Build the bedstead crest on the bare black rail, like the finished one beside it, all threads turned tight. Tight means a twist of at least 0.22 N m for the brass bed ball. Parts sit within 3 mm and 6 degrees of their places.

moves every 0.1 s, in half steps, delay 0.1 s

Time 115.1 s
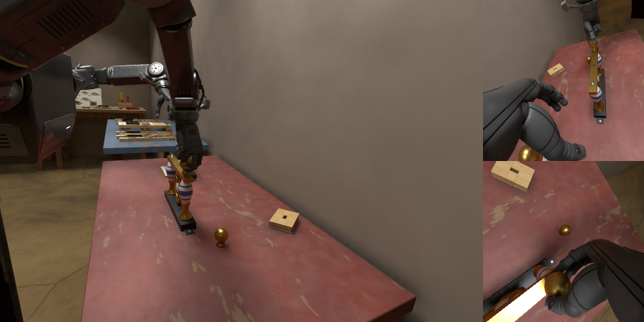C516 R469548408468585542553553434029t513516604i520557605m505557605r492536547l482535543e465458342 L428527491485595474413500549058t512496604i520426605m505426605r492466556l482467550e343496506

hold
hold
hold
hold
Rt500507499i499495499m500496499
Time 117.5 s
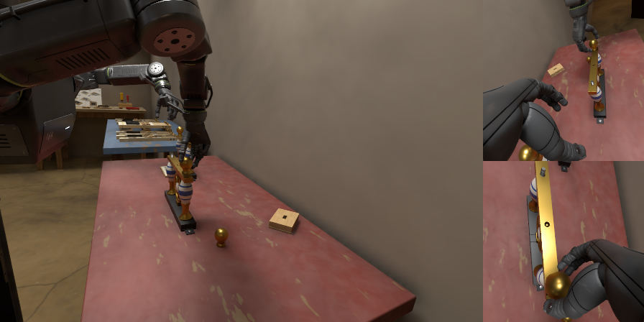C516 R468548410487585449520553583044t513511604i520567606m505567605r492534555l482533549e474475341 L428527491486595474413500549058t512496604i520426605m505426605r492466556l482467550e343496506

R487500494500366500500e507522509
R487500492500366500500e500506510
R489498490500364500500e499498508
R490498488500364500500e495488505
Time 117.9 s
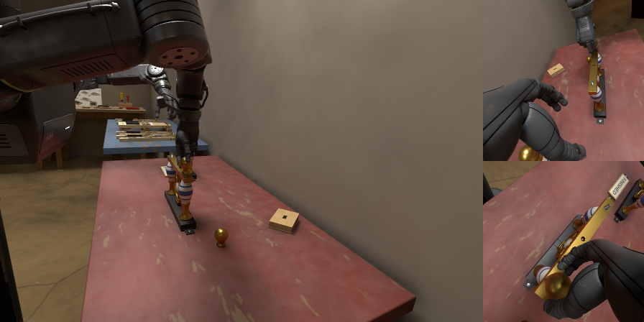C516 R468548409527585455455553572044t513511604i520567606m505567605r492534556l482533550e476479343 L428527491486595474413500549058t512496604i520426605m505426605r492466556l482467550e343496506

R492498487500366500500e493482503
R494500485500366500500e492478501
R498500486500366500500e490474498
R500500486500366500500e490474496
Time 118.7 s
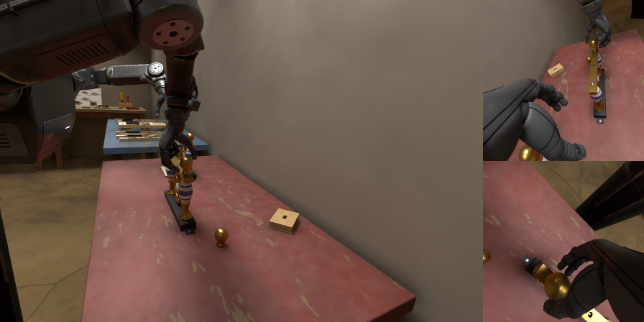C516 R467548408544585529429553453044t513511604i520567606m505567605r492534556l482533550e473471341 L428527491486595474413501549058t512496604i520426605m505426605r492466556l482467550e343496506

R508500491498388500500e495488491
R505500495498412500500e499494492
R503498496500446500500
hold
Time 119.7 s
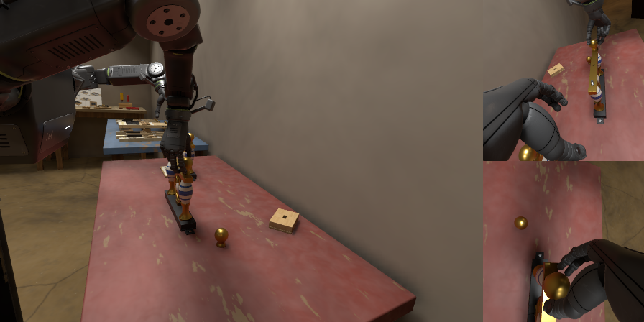C516 R468548408510585551484552416043t513511604i520567606m505567605r492534556l482533550e472470338 L428527491486595474413500549058t512496604i520426605m505426605r492466556l482467550e343496506

Rt500505500i500494500m500495500
Rt500499500i500494500m500495500
Ri500494500m500495500
Ri500494500m500495500
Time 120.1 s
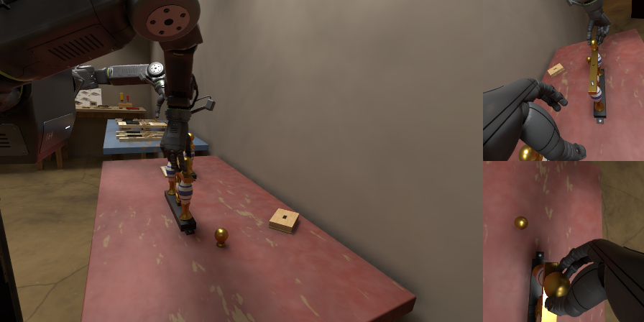C516 R468548408510585551484552416033t513515605i520560606m505560605r492534556l482533550e472469338 L428527491486595474413500549058t512496604i520426605m505426605r492466556l482467550e343496506

R498500498500504500500i499499500m500498500
R496498499500522500500t500507499i499496499m500498499l500500499
R494498501500548500500t500513498i499494498m500496498r500500498l500500498
R491498503500582500500t501517497i499491497m500493497e490486521
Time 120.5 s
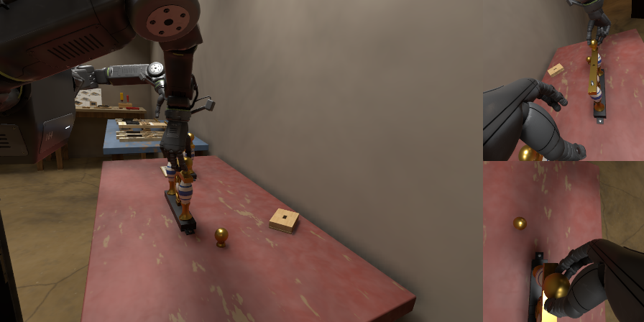C516 R468548407512585551481552417032t513513604i520558606m505558605r492534556l482533550e472469339 L428527491486595474413500549058t512496604i520426605m505426605r492466556l482467550e343496506

R489500504500608500500r500500497l500500498e488478526
R489498504500624500500i498490497m500492497l500500498e485476532
R491498507500632500500r500500498e485478530
R492498509500634500500t503515497m500492498r500500498l501500498e492494523
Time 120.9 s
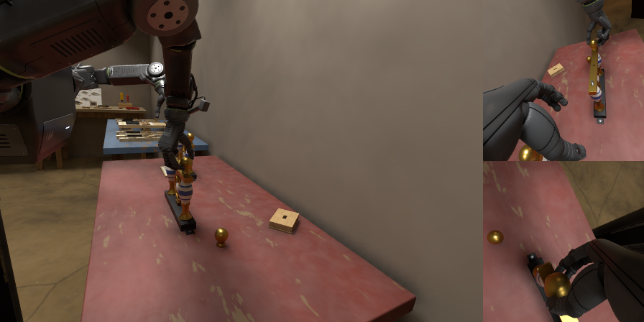C516 R467548408538585536440552440029t512516604i520557605m505558605r492534553l482533548e471466343 L428527491486595474413500549058t512496604i520426605m505426605r492466556l482467550e343496506

R494498509500634500500i499491498r500500498e502510514
R498498510502634500500e507514509
R500498510502634500500r500500498l500500498e509518506
R503500509500634500500e505512505
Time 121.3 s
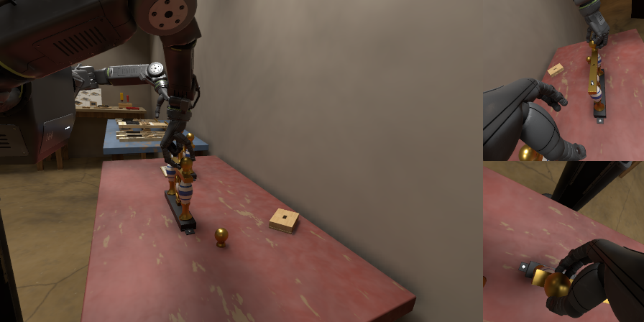C516 R467548409552585498415552501029t512516604i521558605m505558605r492534551l483533546e470466346 L428527491486595474413500549058t512496604i520426605m505426605r492466556l482467550e343496506

R505500507500634500500e506514501
R507500505500634498500t504515497i498490497r500501498l500501499
R510498504500634498500e503504494
R510498502500634498500e498494498
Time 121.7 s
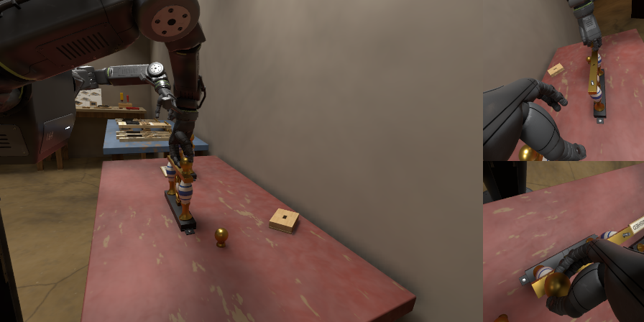C516 R468548410535585461441552561029t512516604i521557605m505558605r492534549l482533544e471468346 L428527491486595474413500549058t512496604i520426605m505426605r492466556l482467550e343496506

R510498500500634500500e499494494
R511498496500634500500r499501499l500501499e495488493
R511498494500634498500
R510498491500634498500e489480492
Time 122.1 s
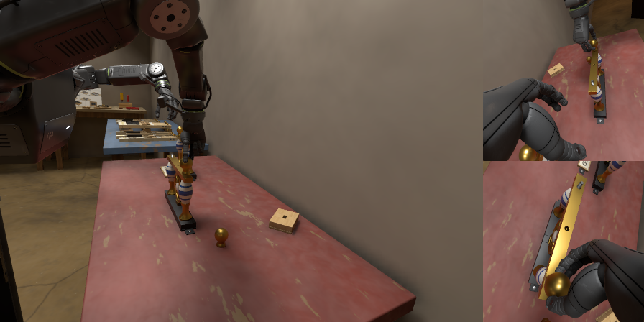C516 R468548410497585447503553585029t512516604i520557605m505558605r492535548l482534544e470467345 L428527491486595474413500549058t512496604i520426605m505426605r492466556l482467550e343496506

R508498489500636498500e491480490
R506498487500636500500e487476494
R505500485500634500500e487476494
R503498484500634500500e487478494
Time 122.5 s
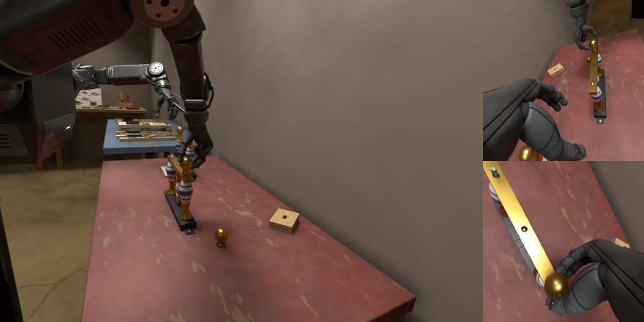C516 R469548409460585465563553557029t512516604i520557605m505558605r491535547l482535543e469463344 L428527491486595474413500549058t512496604i520426605m505426605r492466556l482467550e343496506

R501498484498634500500e496490489
R499498484498634500500e493488495
R495498483498634500500e497494493
R492498485500634500500e492488501
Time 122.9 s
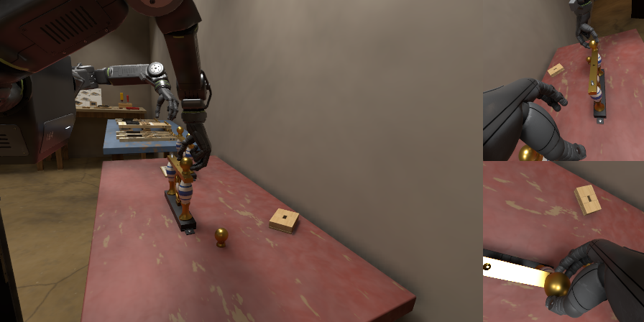C516 R469548409447585504585553495029t513516604i520558605m505558605r491535547l482535543e467460342 L428527491486595474413500549058t512496604i520426605m505426605r492466556l482467550e343496506

R490498486500630500500
R490498488498612500500
R491498492498588500500e497498506
R495498495498554500500e506508499
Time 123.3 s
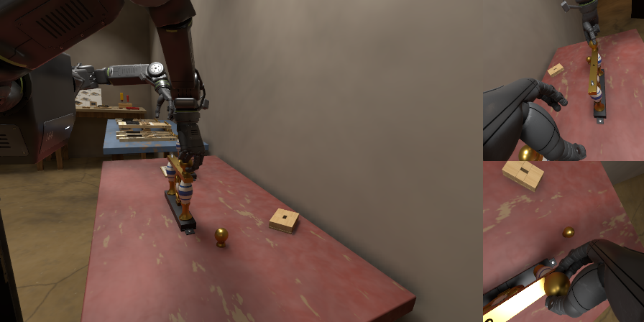C516 R469548408464585539558553438029t513516604i520558605m505558605r491535547l482535543e465457342 L428527491486595474413500549058t512496604i520426605m505426605r492466556l482467550e343496506

R497498495500526500500
hold
hold
hold
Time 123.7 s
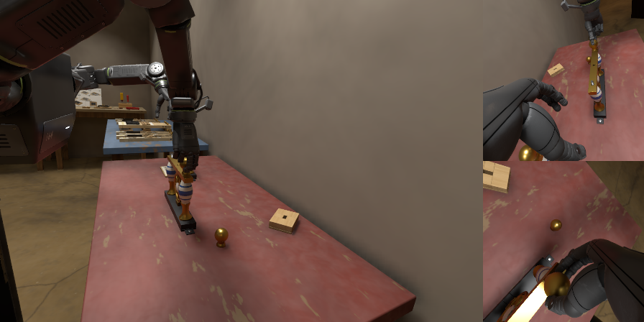C516 R469548408475585546542552426029t513516604i520558605m505558605r491535547l482535543e465458342 L428527491486595474413500549058t512496604i520426605m505426605r492466556l482467550e343496506

Rt502511498i499492498m500494498r500501500
Rt501504500i500497500m500498500
Rt500499500i500501500m500501500r500499500
R498498498500496500500t500499500i500501500r500499500
R500500500500478500500t500498500i500502500m500502500
R502500500500452500500t500498500i500502500m500502500
R506500503500418500500t500495500i499507500m500508500r500500501l500499501
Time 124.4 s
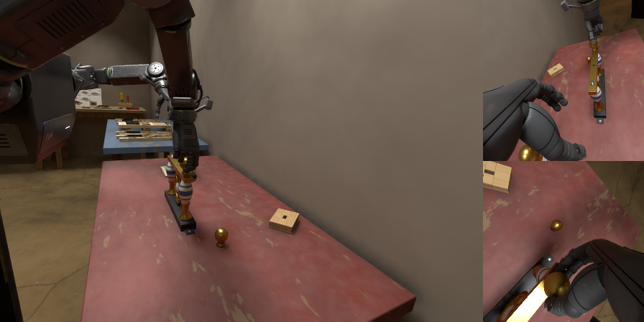C516 R469548408473585545545552427033t513514604i521560606m505559606r491535547l482535543e466458342 L428527491486595474413500549058t512496604i520426605m505426605r492466556l482467550e343496506

R507500505500392500500t500497500i499507500e521530485
R507498507502376500500t500499500r500499505l500498504e520532487
R503498509502368500500r500499504l500499503e520534491
R500498510502366500500l501498503e519536495
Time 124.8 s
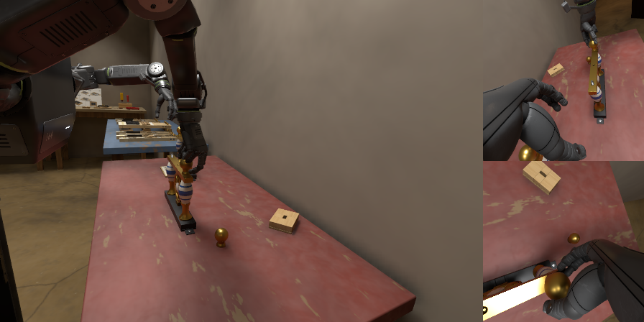C516 R469548408453585523576552462044t513510604i520567606m505567606r492534549l482534544e469463340 L428527491486595474413500549058t512496604i520426605m505426605r492466556l482467550e343496506

R498500510500366500500r500500502l501499502e520538499
R496500510500366498500l501499502e518538503
R492500509500366500500r500500502e517538505
R491500507502364500500r500500502l500500501e515536507
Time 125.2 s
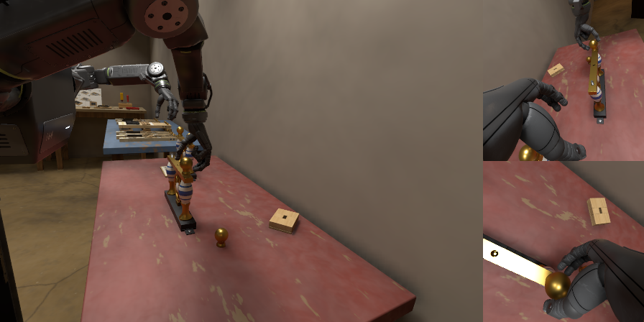C516 R469548409450585482580553528044t513511604i520567606m505567606r492534553l482532548e472469339 L428527491486595474413501549058t512496604i520426605m505426605r492466556l482467550e343496506

R489498504502364500500l500500501e513532508
R488498502502366500500r500500502
R486498502500366500500
R486500500500366500500l500501501e510532512
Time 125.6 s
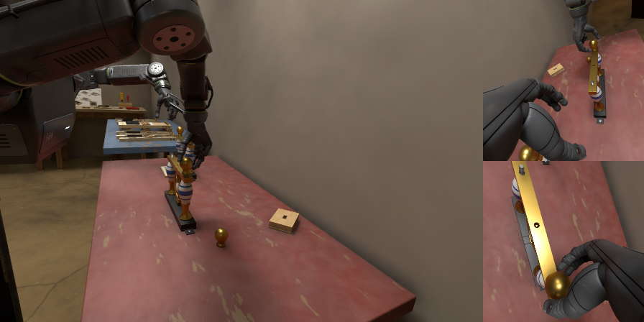C516 R469548409478585452535553577044t513511604i520567606m505567606r492534555l482532549e474475341 L428527491486595474413500549058t512496604i520426605m505426605r492466556l482467550e343496506

R486500498500366500500e509528510
R487500494500366500500e502512511
R487500490500364500500e500504510
R489498490500364500500e497492508
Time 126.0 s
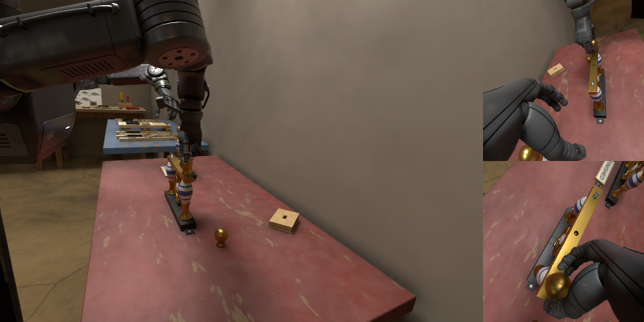C516 R468549410519585451469553579044t513511604i520567606m505567606r492534556l482533550e476479342 L428527491486595474413500549058t512496604i520426605m505426605r492466556l482467550e343496506

R492498489500366500500e495488505
R492498487500366500500e493482505
R494500485500366500500e494482497
R498498486500366500500e492476497
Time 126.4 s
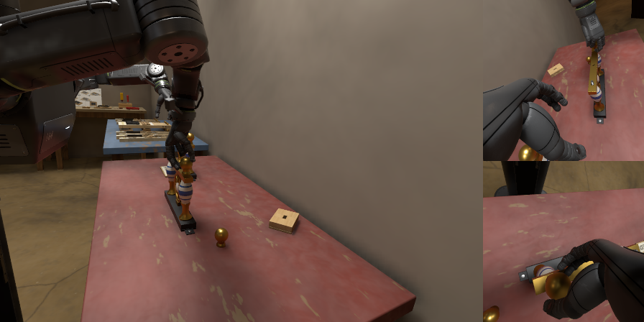C516 R467548409549585479422553533044t513511604i520567606m505567606r492534556l482533550e475477343 L428527491486595474413500549058t512496604i520426605m505426605r492466556l482467550e343496506

R500500486500366502500e488470496
R502498486500366502500e491476494
R504500487500364500500e491476492
R506498487500366500500e494484487
